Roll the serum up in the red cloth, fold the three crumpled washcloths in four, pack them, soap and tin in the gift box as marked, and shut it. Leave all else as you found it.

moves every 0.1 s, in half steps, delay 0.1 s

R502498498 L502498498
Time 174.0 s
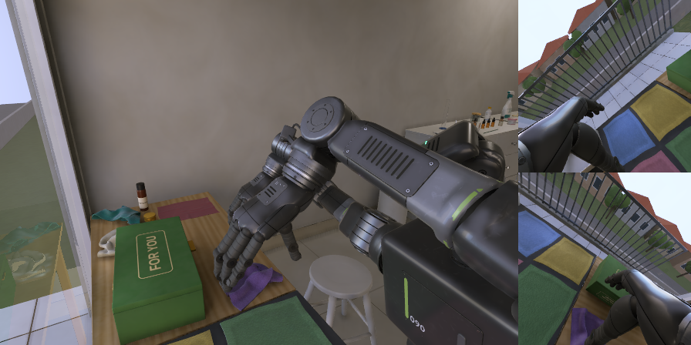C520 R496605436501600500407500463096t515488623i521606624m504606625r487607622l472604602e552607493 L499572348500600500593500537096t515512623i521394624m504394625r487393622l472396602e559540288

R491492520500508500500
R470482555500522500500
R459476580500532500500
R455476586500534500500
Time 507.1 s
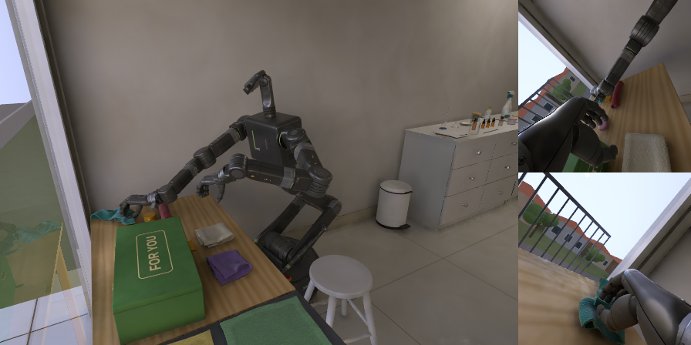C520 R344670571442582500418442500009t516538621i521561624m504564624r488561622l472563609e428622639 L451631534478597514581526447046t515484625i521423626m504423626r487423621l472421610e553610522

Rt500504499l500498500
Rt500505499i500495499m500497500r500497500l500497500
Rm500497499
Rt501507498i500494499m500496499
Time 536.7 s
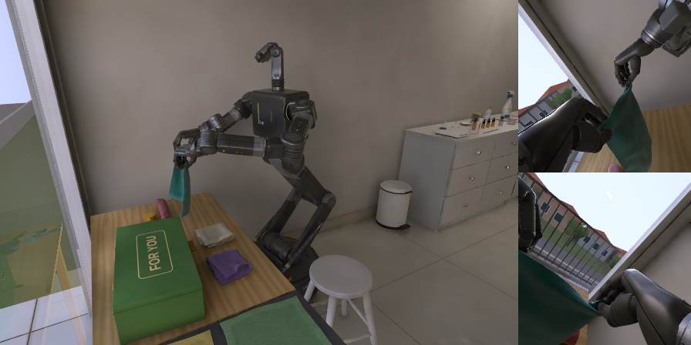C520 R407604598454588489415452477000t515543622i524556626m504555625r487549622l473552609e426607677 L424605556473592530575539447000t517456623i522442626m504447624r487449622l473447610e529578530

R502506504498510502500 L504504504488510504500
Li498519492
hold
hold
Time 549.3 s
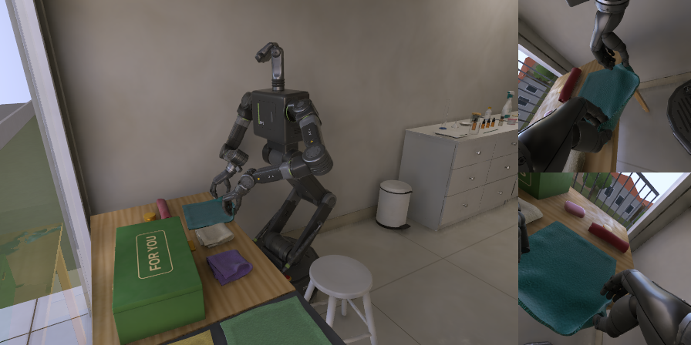C520 R450667616500600500402500480039t515520625i521574625m504574625r487574622l472577609e454633696 L469669573500600500586500450000t517456623i522442626m504447624r487449622l473447610e555592531

hold
Rt500498500i500502500m500502500r500502500l500501500
Rt500495500i500505500m500505500r500505500l500505500
Ri500505500
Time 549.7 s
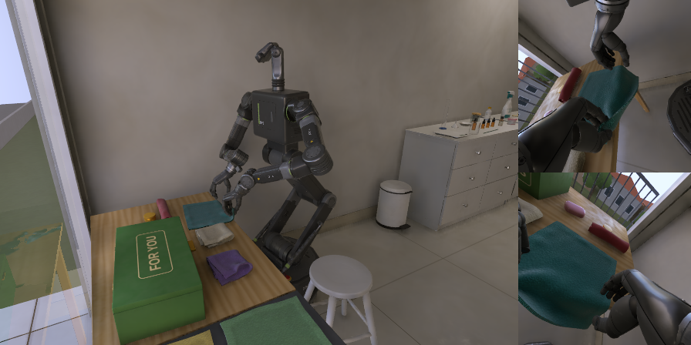C520 R450667616500600500402500480043t515518625i521576625m504576625r487577622l472578609e454633696 L468669573500600500586500450000t517456623i522442626m504447624r487449622l473447610e555592531

hold
hold
hold
R498498502
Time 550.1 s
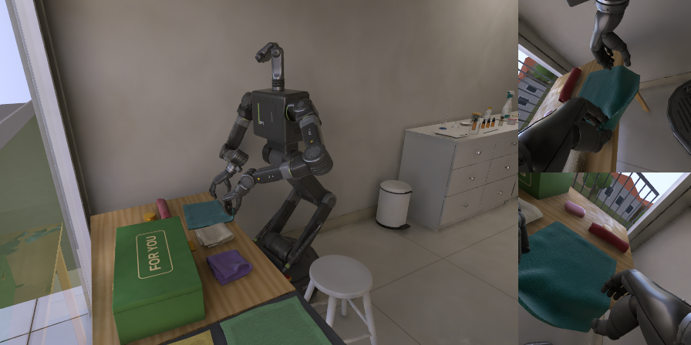C520 R450667616500600500402500480049t515515625i521579625m504579625r487579622l472582609e454633696 L469669573500600500586500450000t517456623i522442626m504447624r487449622l473447610e555592531

R494486504498500504500
R490472506498500506500
R488464508498500508500
R488464508498500510500
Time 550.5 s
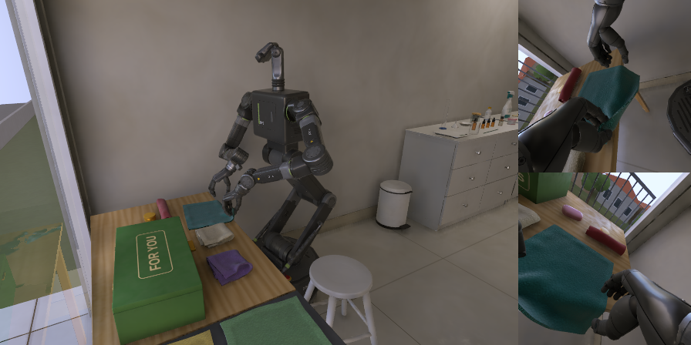C520 R448662617496600499402496481049t515515625i521579625m504579625r487580622l472582609e452633696 L469669573500600500586500450000t517456623i522442626m504447624r487449622l473447610e555592531

R488466506498498510500e482490499
R488466506498500510500e482490499
R488466508498500508500e484492499
R490468508498500508500 Le496494496
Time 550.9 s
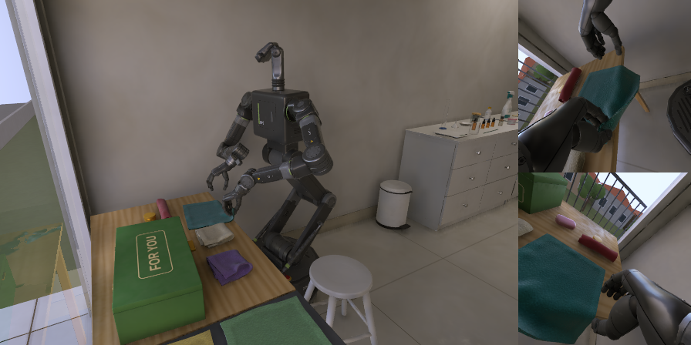C520 R445655618489599498403489480049t515515625i521579625m504579625r487580622l472582609e449631696 L468669573500600500586500450000t517456623i522442626m504447624r487449622l473447610e555592531

R494480504
R496492502
hold
R500498502
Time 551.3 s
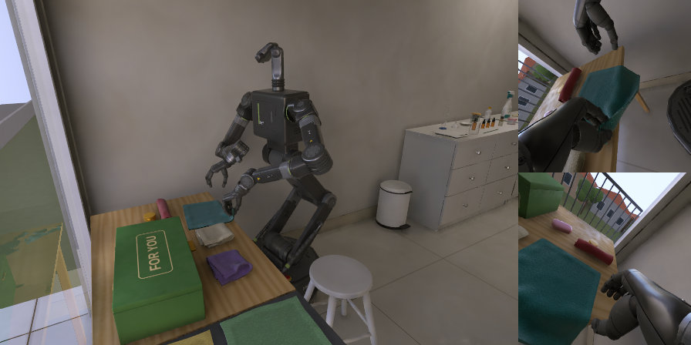C520 R445653618487599498403487480049t515515625i521579625m504579625r487580622l472582609e448630696 L468669573500600500586500450000t517456623i522442626m504447624r487449622l473447610e554591531

hold
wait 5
R472510489500498496500t500502500r500498500l501498500
R443520478500498494500t500503500i500497500m500497500r500497500
R431524475502498492500t501505500i500498500m500499500r500497500l500497500
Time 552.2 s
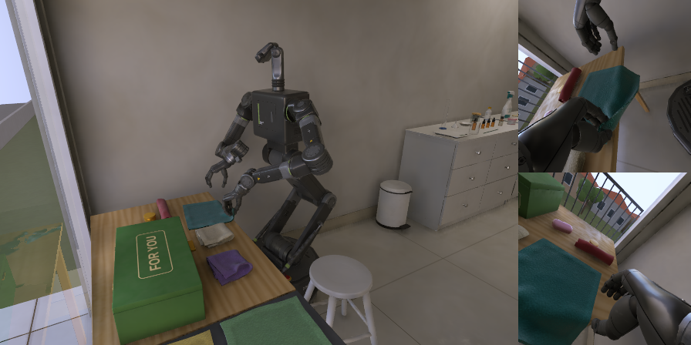C520 R441654617489599498403488479049t515516625i521579625m504579625r487579622l472581609e446630696 L469669573500600500586500450000t517456623i522442626m504447624r487449622l473447610e554591531

R431526475502498490500t501510499i500495500m500497500r500496500l500496500
R433526475502498490500t500503500i500496500m500496500e476482495
R435524477502498492500t500506499i500496500m500497500r500496500l500496500
R435522477502498492500t500499500l500499500
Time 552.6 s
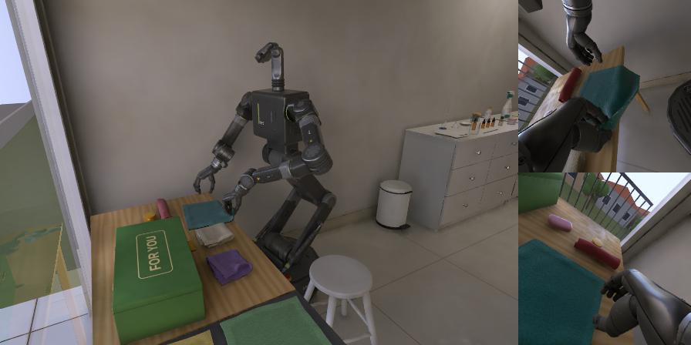C520 R427660611496600499403496478037t515522624i521574625m504575625r487575622l473577609e442626694 L468669573500600500586500450000t517456623i522442626m504447624r487449622l473447610e554591531

R439524476500498492500t500502500i500498500m500499500l500498500
R461522486500498496500t500508498i500495499m500497499
R486522497t499500500i500499500m500499500
R500520502t500497500m500498500
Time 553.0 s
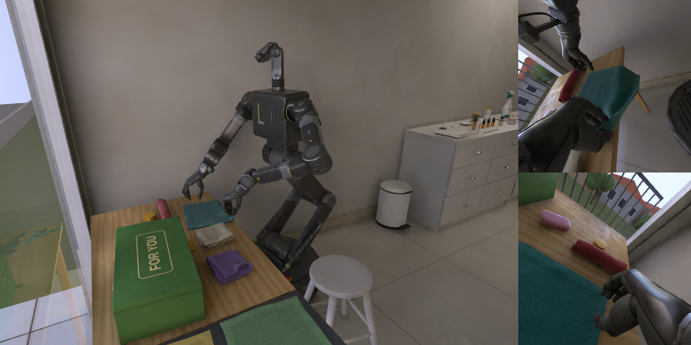C520 R416666607500600500403501477029t515527623i521570625m504573625r487572622l472574609e440625692 L468669573500600500586500450000t517456623i522442626m504447624r487449622l473447610e554591531

R502520502
R500522502t500497501
R498522502
R498520500
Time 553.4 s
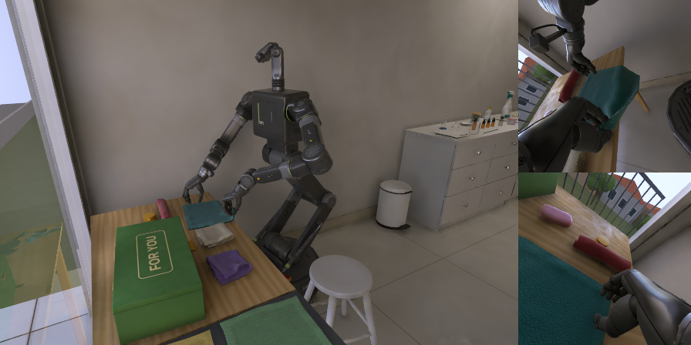C520 R416671607500600500403500477034t515522624i521571625m504572625r487572622l472574609e442626692 L468669573500600500586500450000t517456623i522442626m504447624r487449622l473447610e554591531

R498518498 L500498500
R492512492e496496492 L498498496
R483502487 L494498492
R479496485 L492498490
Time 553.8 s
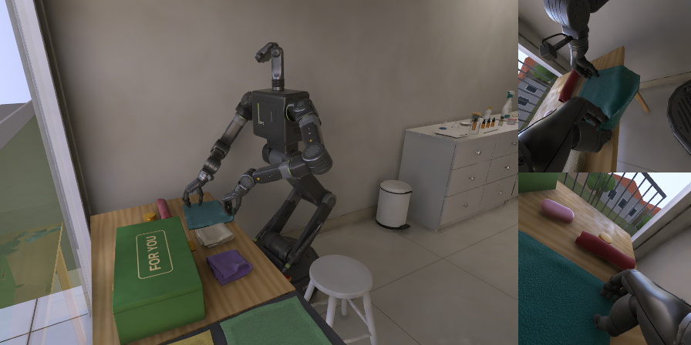C520 R415674605500600500403500477034t515522625i521571625m504571625r487572622l472574609e441625690 L468669572500600500586500450000t517456623i522442626m504447624r487449622l473447610e554590531

R481498483 L494500488
R481498483 L494500488
R479498483 L494498490
R479498485 L492498490
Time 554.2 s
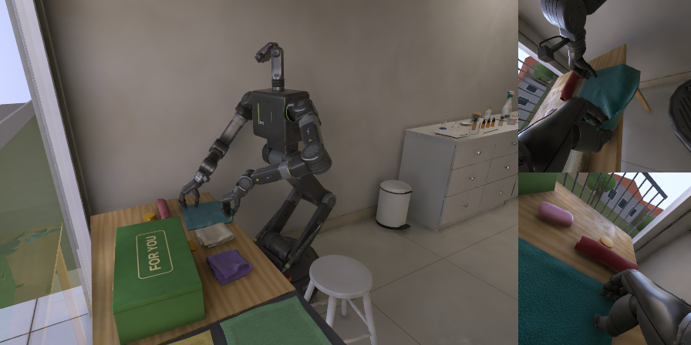C520 R411674601500600500403500477034t515522625i521571625m504571625r487572622l472574609e441624686 L466669570500600500586500450000t517456623i522442626m504447624r487449622l473447610e553590530

R479498485 L492498490
R479498483 L494498490
R481498483 L494498490
L496498494
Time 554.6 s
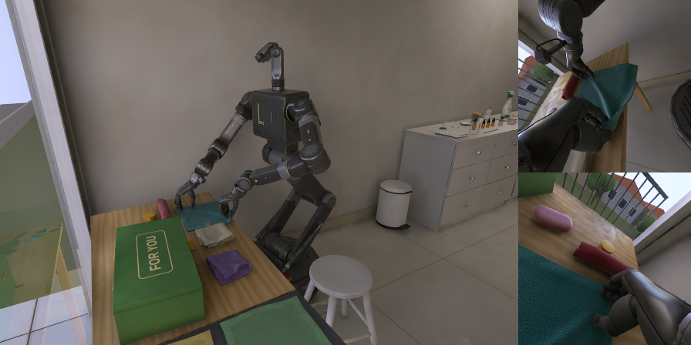C520 R406674597500600500403500477034t515522625i521571625m504571625r487572622l472574609e440623682 L465669567500600500586500450000t517456623i522442626m504447624r487449622l473447610e552590530

hold
R500498502
L502498502
hold
hold
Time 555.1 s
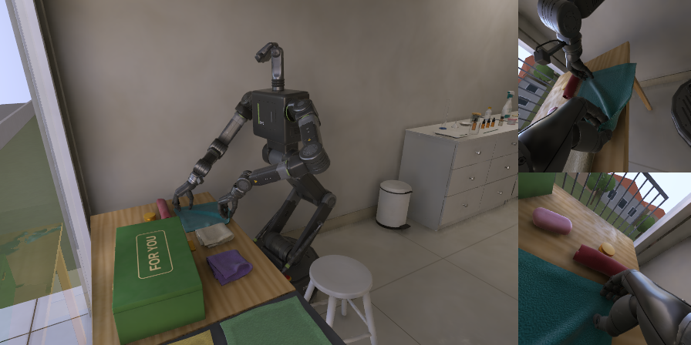C520 R405674597500600500403500477034t515522625i521571625m504571625r487572622l472574609e440623682 L465669567500600500586500450000t517456623i522442626m504447624r487449622l473447610e552590530

L502500502
hold
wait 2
R502486502 L498498502
R502474502 L496498502
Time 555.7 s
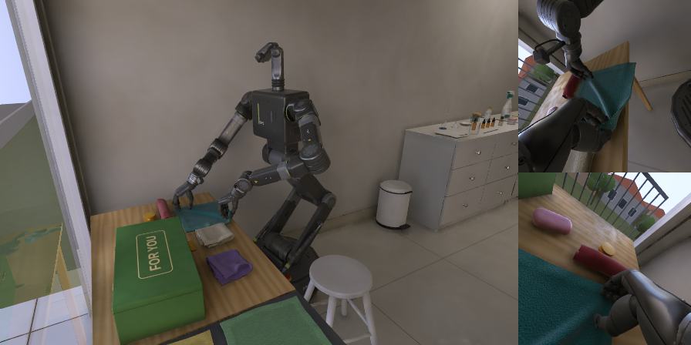C520 R405674597500600500403500477034t515522625i521571625m504571625r487572622l472574609e440622682 L465669567500600500586500450000t517456623i522442626m504447624r487449622l473447610e552590530

R502466504 L496496502
R502468504 L496496502
R504468504e488490502 L494496502
R508470506t500499500i500501500m500501500l500501500
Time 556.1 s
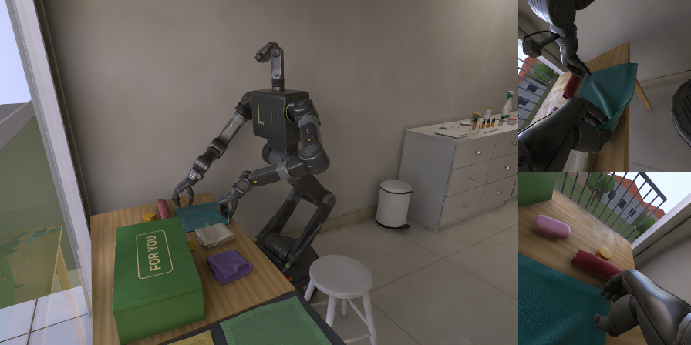C520 R406667597500600500403500477034t515522625i521571625m504571625r487572622l472574609e438621682 L464669567500600500586500450000t517456623i522442626m504447624r487449622l473447610e551590530

R531480515498502508500
R557492524497502516500t500498500i500502500m500502500r500502500 L500498502
R571498529495502520500l500501500
R571498529495502522500t500498500i500502500m500502500r500502500l500502500
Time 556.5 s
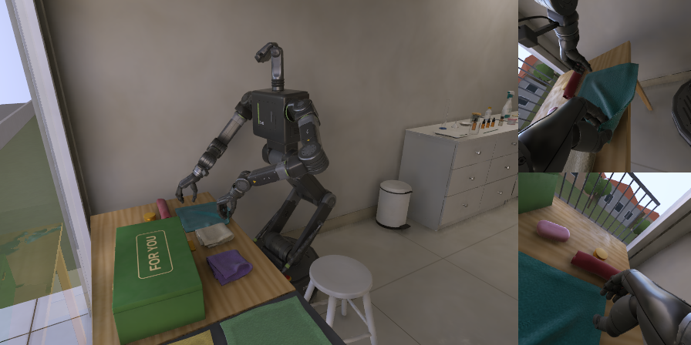C520 R414664600492600498403492478037t515521625i521573625m504573625r487573622l472575609e441625687 L463669566500600500586500450000t517456623i522442626m504447624r487449622l473447610e551590530

R569500529495504522500e527522521
R567500529497504520500t500498500i500502500m500502500r500502500l500502500e525520517
R569500529497504520500e529520513
R569500527497504520500t500498500i500502500m500502500r500502500l500502500
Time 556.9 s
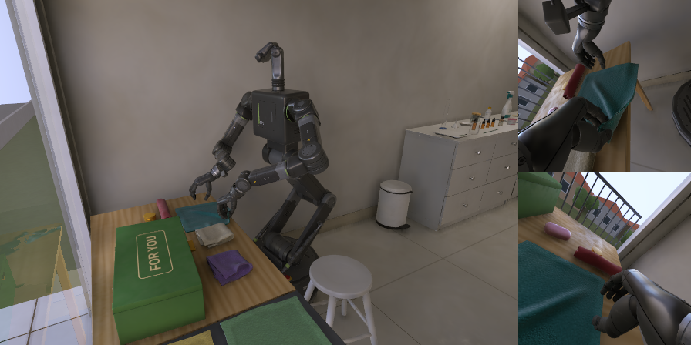C520 R428664606476597496405476481041t515519625i521575625m504575625r487575622l472577609e447629691 L463669567500600500586500450000t517456623i522442626m504447624r487449622l473447610e551590530

R571500529495502522500
R567500529495502522500t500498500i500502500m500502500r500502500l500502500e547526512
R569502529497504520500e565532515
R563500526497504518500e573532517
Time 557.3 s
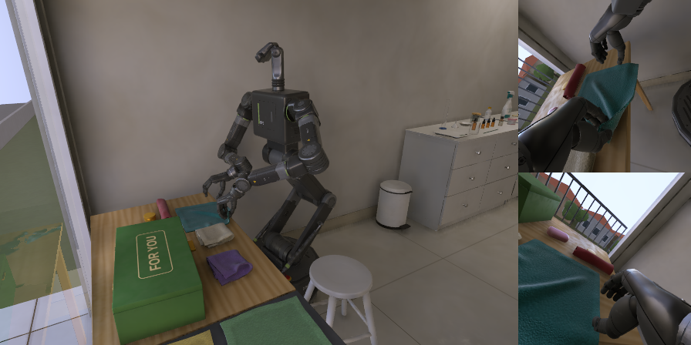C520 R442664612461592493410460484044t515517625i521577625m504577625r487577622l472579609e457635694 L463669567500600500586500450000t517456623i522442626m504447624r487449622l473447610e551590530

R541500516498502512500e551520514
R514500507
hold
R496500502500500500500
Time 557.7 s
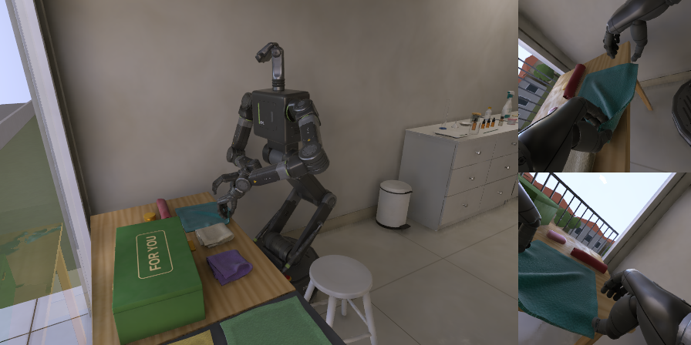C520 R449664615454589492413453485046t515517625i521577625m504577625r487578622l472580609e464638696 L464669567500600500586500450000t517456623i522442626m504447624r487449622l473447610e551590530

hold
hold
L498498502
R498500500
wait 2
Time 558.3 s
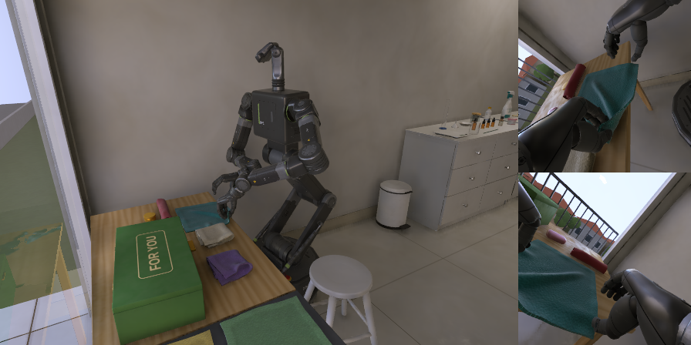C520 R449664614454588492413453485046t515517625i521577625m504577625r487578622l472580609e464638696 L463669567500600500586500450000t517456623i522442626m504447624r487449622l473447610e551590530

hold
R504510506500498502500t500497500i500502500m500502500r500503500l500503500
R510520510498496504500r500502500l500502500e517506517
R513524514498496504500t501495500i500505500m500505500r500505500l500505500e523508523
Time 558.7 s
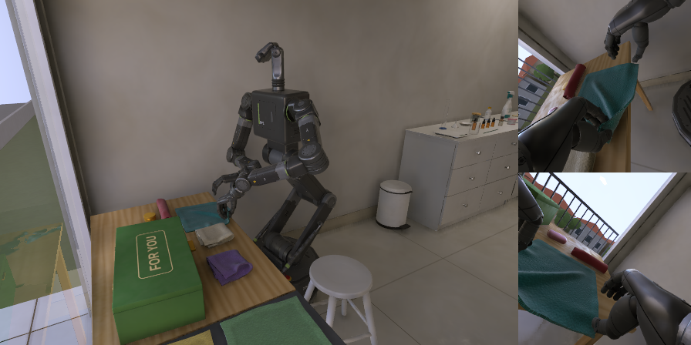C520 R450666615453588491414452484049t514515625i521579625m504579625r487580622l472582610e465638697 L463669567500600500586500450000t517456623i522442626m504447624r487449622l473447610e551590530

R510522512498496504500e523506521
R506522506e521506515
R502524504t500499500e518504509
R500522502e512504504
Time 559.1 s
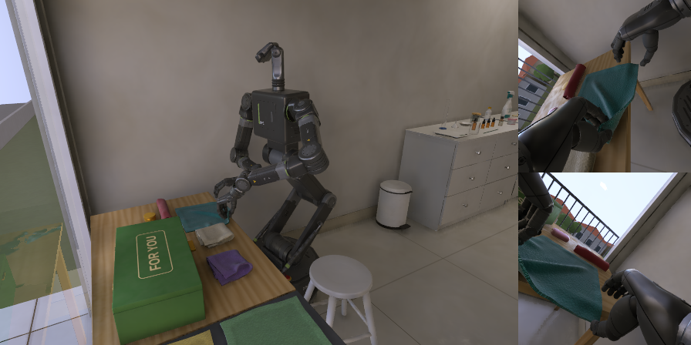C520 R451672617451587490415450483056t515512625i521582625m504582625r487583622l472585609e470639701 L463669567500600500586500450000t517456623i522442626m504447624r487449622l473447610e550590530

R498524502
R498524500
R498520500 L498498500
R494512500
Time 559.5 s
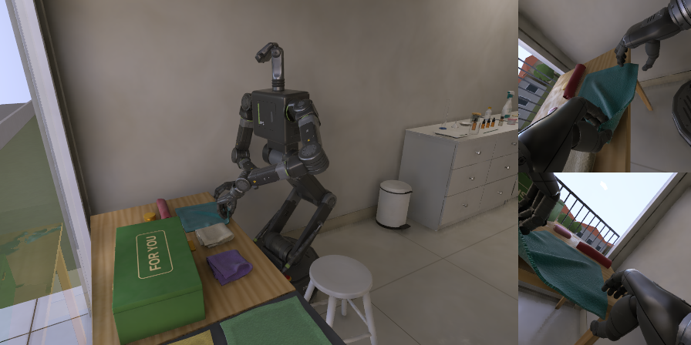C520 R451677617451587490415450483056t515511625i521582625m504583625r487583622l472585609e471640701 L463669567500600500586500450000t517456623i522442626m504447624r487449622l473447610e551590530

R490504498
R486498497
R486498497
R488498498
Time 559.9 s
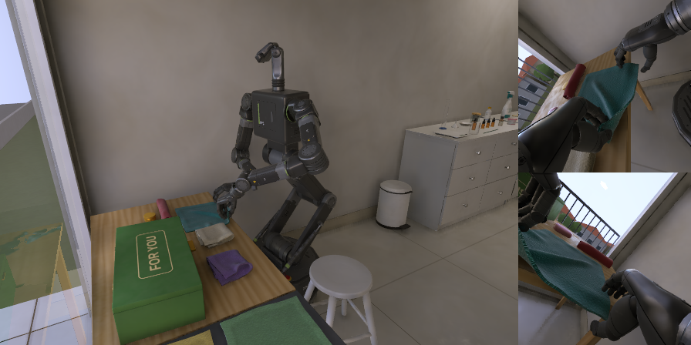C520 R449677616451587490415450483056t515511625i521582625m504583625r487583622l472585609e470639700 L463669566500600500586500450000t517456623i522442626m504447624r487449622l473447610e550590530

R488498498t500503500i500497500m500497500r500497500l500498500
Rt500504500i500498500m500499500l500497500
Rt500510499i500495500m500497500r500494500l500494500
R500496502t500504500m500496500l500497500
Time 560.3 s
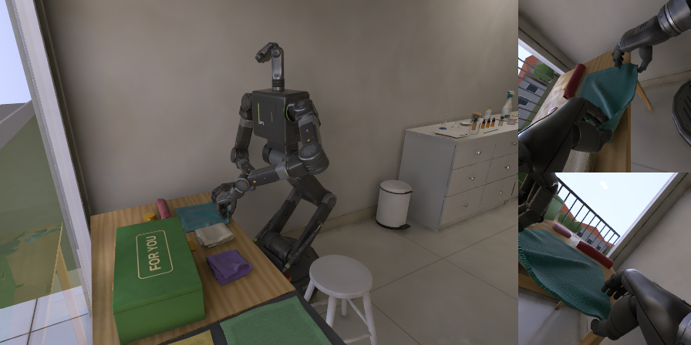C520 R448677615451587490415450483050t515515624i521580625m504581625r487580622l472582610e469639700 L463669566500600500586500450000t517456623i522442626m504447624r487449622l473447610e550590530

Rt500506499i500495499m500497499r500494500l500495500
R500496502t500499500i500498500m500498500r500498500l500499500
R500496502t500503500i500495500m500495500r500495500l500496500
R500496502t500503500l500496500
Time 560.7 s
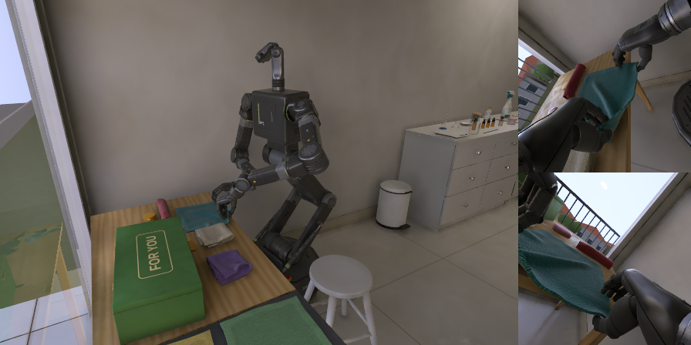C520 R448676615451587490415450483042t515519624i521575625m504577625r487575622l472578610e469639700 L463669566500600500586500450000t517456623i522442626m504447624r487449622l473447610e550590530

R500496502i500495500m500495500r500494500
R502496502t500503500i500495500m500495500l500496500
Rt500503500i500495500m500495500r500494500l500496500
R500496502i500495500m500495500l501495500
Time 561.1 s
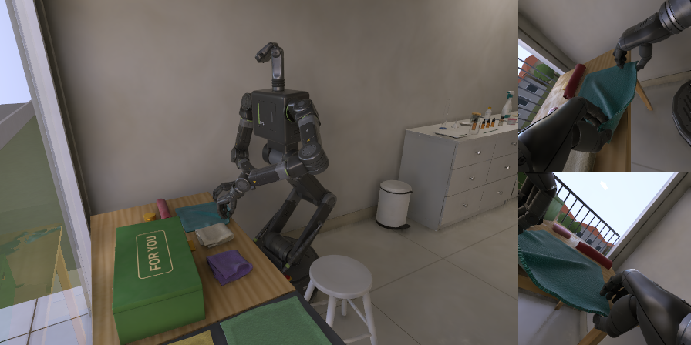C520 R448676616451587490415450483031t515523624i521569625m504570625r487569622l472573610e470639700 L463669566500600500586500450000t517456623i522442626m504447624r487449622l473447610e550590530

Rt500503500i500495500m500495500r500495500l501495500
R500496502t500503500i500496500m500495500l500495500
Rt500504500i500495500m500495500r500496500l500495500
Rm500495500l500496500
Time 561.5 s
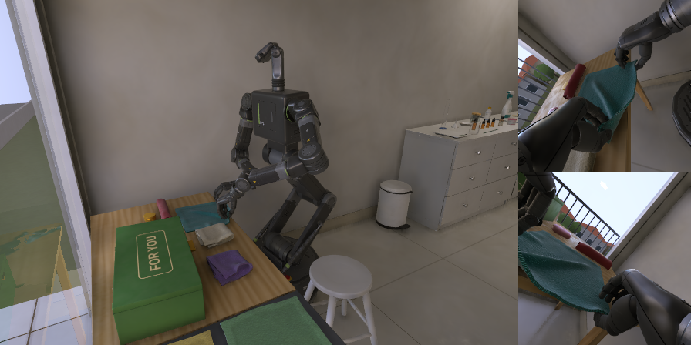C520 R448675616451587490415450483022t516526624i521564625m504564625r487564622l472566610e470639700 L463669566500600500586500450000t517456623i522442626m504447624r487449622l473447610e550590530

R500496502t499504500i500495500m500495500r500496500l500495500
Rt499504500
R500496502t500504500i500495500m500495500r500496500l500495500
Rt500504500i500497500m500497500
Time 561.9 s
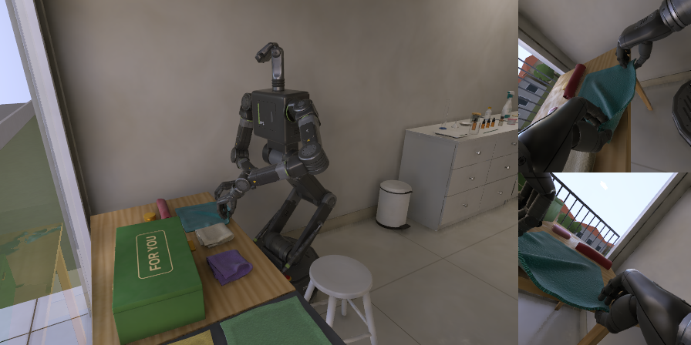C520 R448675616451587490415450483013t515531624i521558625m504559625r487559622l472561610e470639700 L463669566500600500586500450000t517456623i522442626m504447624r487449622l473447610e550590530

R502496500t500504500i500495500m500495500r500495500l500495500
Rt500504500i500495500m500495500r500494500l500494500
Rt500504500i500495500m500495500r500494499l500494500
R500498502t500505500i500494499m500494500r500494499l500494500
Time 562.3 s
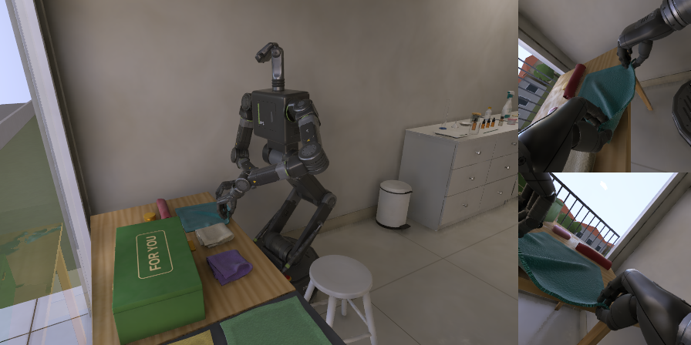C520 R449674616451587490415450483004t515535624i521554626m504554626r487553622l472555610e470639700 L463669566500600500586500450000t517456623i522442626m504447624r487449622l473447610e550590530

Rt500505500i500494499m500494500r500494500l501494499
Rt500507499i500494498m500494499
Rt501511497i499493498m501495498
Rt502524491i498487495m501492495
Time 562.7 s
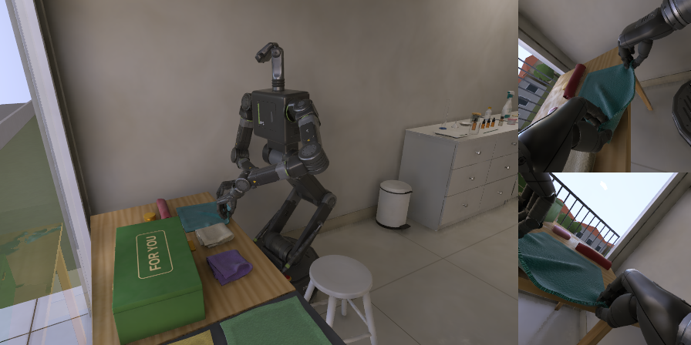C520 R449674616451587490415450483002t515534625i522552626m503551627r487547622l473549609e470639700 L463669567500600500586500450000t517456623i522442626m504447624r487449622l473447610e550590530

Rt504534485i497481492m502489494
Rt504535483i497481491m501488493
Rt504535484
R498498502
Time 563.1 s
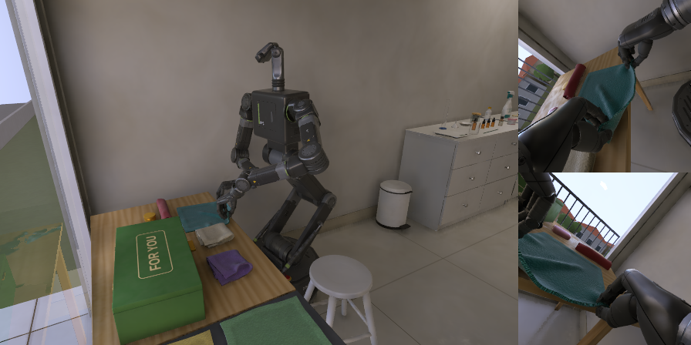C520 R449674616451587490415450483000t515536625i522551626m502552627r487547622l473549609e470639700 L463669566500600500586500450000t517456623i522442626m504447624r487449622l473447610e550590530

R496490500502498498500i497481491
R494484500502496496500m503491495
R494480498500496494500
R494478500500498494500
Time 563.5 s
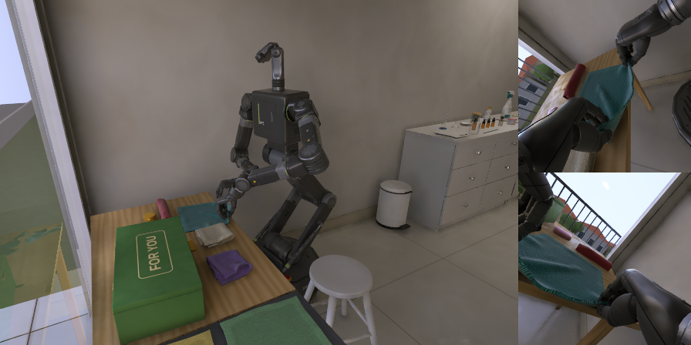C520 R448672615454588490414453481000t515539624i520552626m503549625r487547622l473549609e468639701 L463669566500600500586500450000t517456623i522442626m504447624r487449622l473447610e550590530

R494478500502498494500
R494480500502496494500m502490495
R496488500e488496500
hold
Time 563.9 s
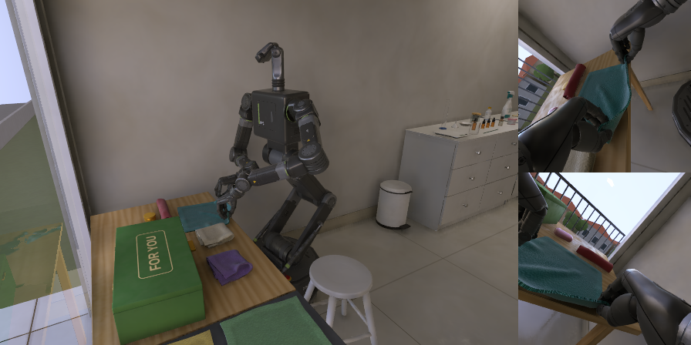C520 R448668615457590490413456479000t515539624i520552626m503549625r487547622l473549609e467638701 L463669566500600500586500450000t517456623i522442626m504447624r487449622l473447610e550590530

hold
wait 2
R490486500500500496500 L500484504502500502500
R484474499502500494500 L502472504504500506500
R480468499502500494500 L504466504504500506500
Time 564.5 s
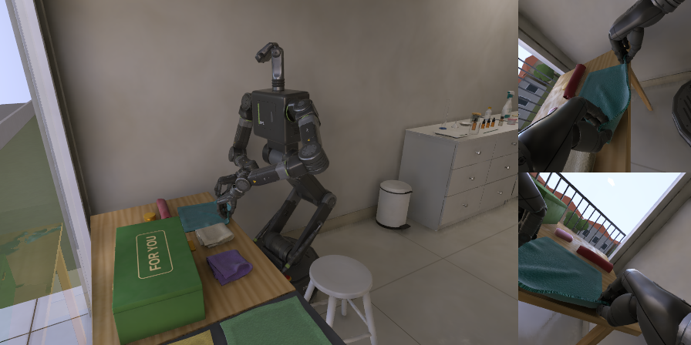C520 R446666615459591490412458479000t515539624i520552626m503549625r487547622l473549609e465638701 L463667567498600501586502450000t517456623i522442626m504447624r487449622l473447610e552589530

R482468499502500494500 L506466504504500506500
R480468499502502494500 L504466504504500506500
R480470497502500494500 L502468502502500508500
R474474493500498494500 L488472498502498506500
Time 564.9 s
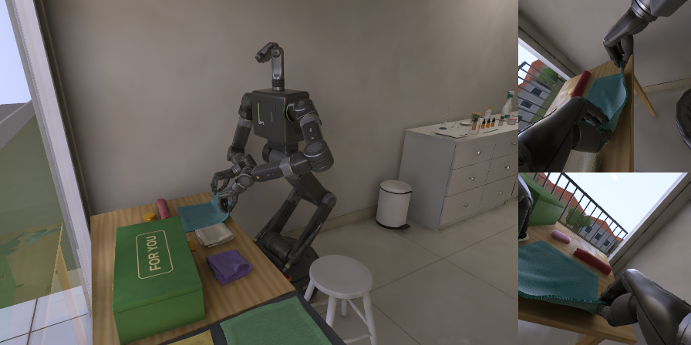C520 R443660614463592491410462478000t515539624i520552626m503549625r487547622l473549609e463637700 L464660567494600504586507450000t517456623i522442626m504447624r487449622l473447610e556586529

R468480491500498494500e474490493 L476478491502496504500
R464482489502498494500 L468482489502498504500
R462480490502496494500 L468482489502498504500
R464480489502496494500 L468482489502496504500
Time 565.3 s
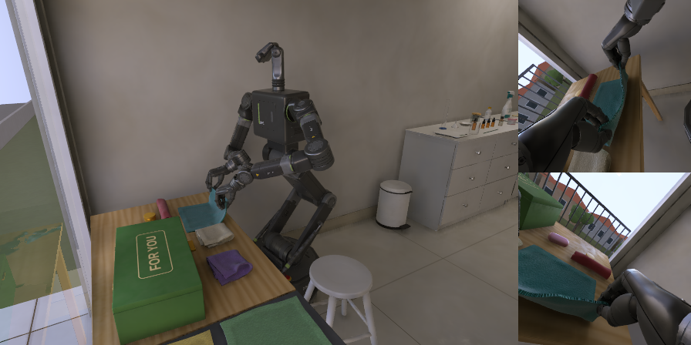C520 R436656612467594492409466476000t515539624i520552626m503549625r487547622l473549609e457635698 L459656566490599505587511451000t517456623i522442626m504447624r487449622l473447610e554586529

R462482490502498494500 L468482489502496504500
R455490488502496494500 L461488488502496502500
R451498484502496492500 L453496484500496502500
R445500484502496490500e470484491 L447500484500496500500
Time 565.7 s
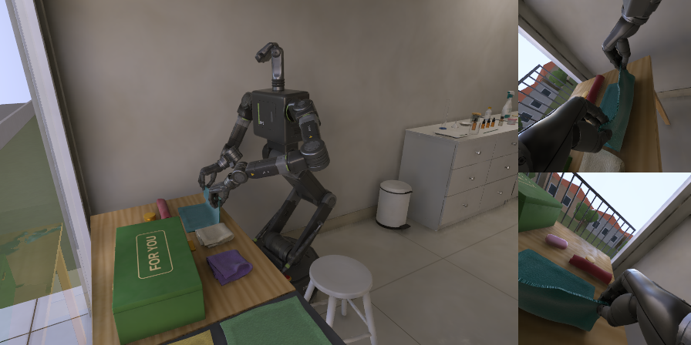C520 R428653609472596492408471473000t515539624i520552626m503549625r487547622l473549609e453633696 L451653563488599507588514454000t517456623i522442626m504447624r487449622l473447610e548587529

R447502482502496490500e470482489 L449502484500496500500
R453508486502496494500 L455508486498496500500
R463514487500496496500 L465514487498496500500
R470518491500496498500i499479491 L472518489498496500500
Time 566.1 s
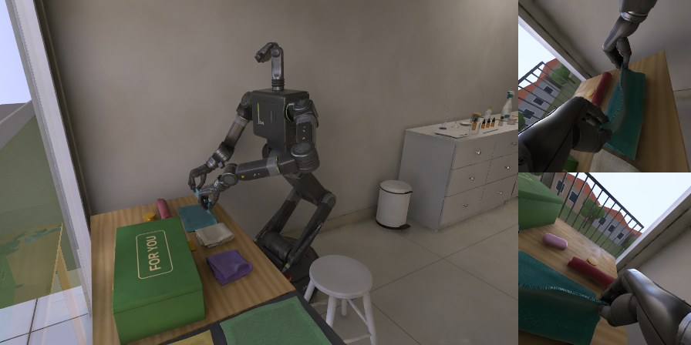C520 R417655605478597493407477470000t515539624i520552626m503549625r487547622l473549609e448630694 L441655559488599506589514456000t517456623i522442626m504447624r487449622l473447610e540589531

R470518491500496498500 L472518489500496502500e472508507
R470518489500496498500 L470518491500496502500
R470516489500498498500 L472516489
R476518493500498498500 L478518493500498500500t502475487
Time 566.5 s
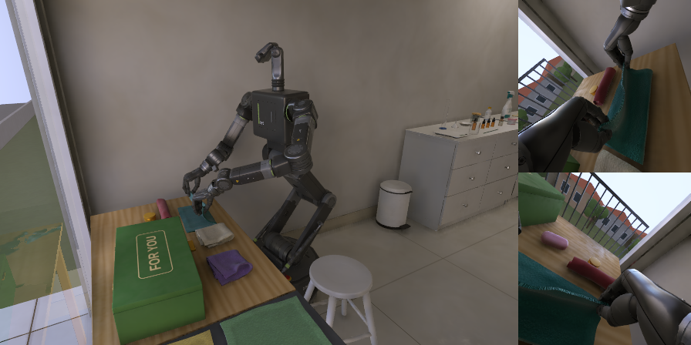C520 R411659602480598493408479468000t515538625i521551626m503549625r487547622l473549609e446629693 L435659556487599506590514459000t517456623i522442626m504447624r487449622l473447610e534592533

R484518497500496498500 L484518495
R486518497502496496500 L488518496498498500500
R486518497 L488518496
R486518495500498498500 L488520496500498500500
